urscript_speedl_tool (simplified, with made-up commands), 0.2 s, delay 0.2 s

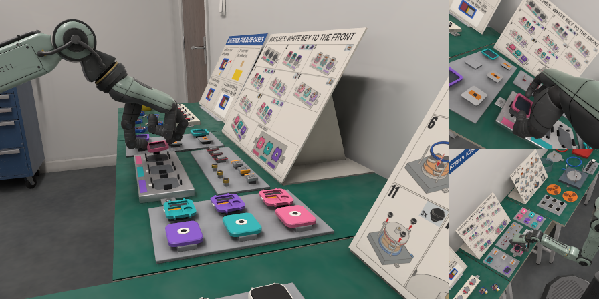R -149 214 753, 3 100 8, 96 -5 27, 23, tips 22 27 129, 23 84 130, 8 54 75, -13 52 68. Camera 1050, -1 28 96, 100 3 0

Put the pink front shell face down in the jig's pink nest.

speedl(in_tool([0.000, -0.001, 0.004, 0.00, 0.00, 0.00]), a=5)
rq_move(239)
set_thumb([0.000, 0.000, 0.000])
set_index([0.000, 0.000, 0.000])
set_middle([0.000, 0.000, 0.000])
set_ring([0.000, 0.000, 0.000])
